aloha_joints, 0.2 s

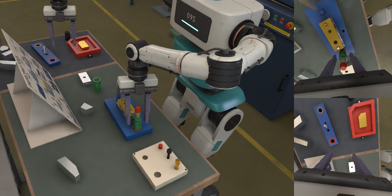R joints 116 54 -122 79 -73 83 129, 519 -400 978, 0 0 -100, -94 34 0, 78. L joints 102 26 -107 105 -89 86 -31, 436 130 919, 7 20 -98, -95 33 0, 54. Torso joints 364. Base. Camera 830 757 1634, -43 -64 -64, -85 52 7
[1.782, 0.446, -1.874, 1.834, -1.552, 1.502, -0.542, 0.42, 2.030, 0.944, -2.127, 1.374, -1.275, 1.451, 2.255, 0.61, 0.364, 0.000, 0.000, 0.000]

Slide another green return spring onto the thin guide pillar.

[1.818, 0.452, -1.843, 1.834, -1.511, 1.539, -0.555, 0.42, 2.030, 0.944, -2.127, 1.374, -1.275, 1.451, 2.256, 0.61, 0.364, 0.000, 0.000, 0.000]
